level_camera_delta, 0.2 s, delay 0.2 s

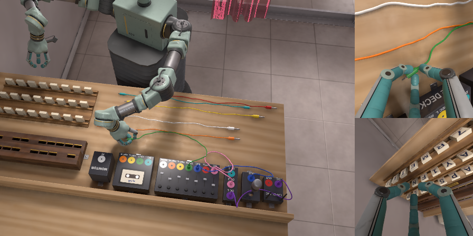R -657 1323 1053, -23 94 -24, 26 -18 -95, 22, tips 0 -19 147, 17 9 146, -16 9 147. L -208 1488 733, 37 93 6, 92 -37 14, 14, tips 0 21 147, 11 -4 146, -11 -4 145. Base. Camera 1511, 1 87 50, 100 -1 0

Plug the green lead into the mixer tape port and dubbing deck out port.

R500500500500500500499t500500500i500500501m500500500 L496501505500446500486t500500500i491501496m509501496 B500500500
